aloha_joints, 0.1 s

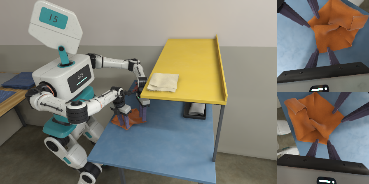R joints 94 15 -104 104 89 -72 15, 387 11 24, 2 9 -100, 96 -28 0, 38. L joints 75 30 -78 93 82 -93 -78, 467 114 23, -6 -6 -100, -66 75 -1, 38. Torso joints 289. Base. Camera 887 -815 841, -36 77 -52, 92 37 -9
[1.301, 0.531, -1.369, 1.617, 1.427, -1.617, -1.366, 0.30, 1.637, 0.260, -1.808, 1.818, 1.557, -1.256, 0.267, 0.30, 0.289, 0.000, 0.000, 0.000]

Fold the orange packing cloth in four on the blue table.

[1.297, 0.531, -1.370, 1.615, 1.424, -1.614, -1.367, 0.30, 1.631, 0.257, -1.812, 1.814, 1.550, -1.252, 0.269, 0.30, 0.289, 0.000, 0.000, 0.000]
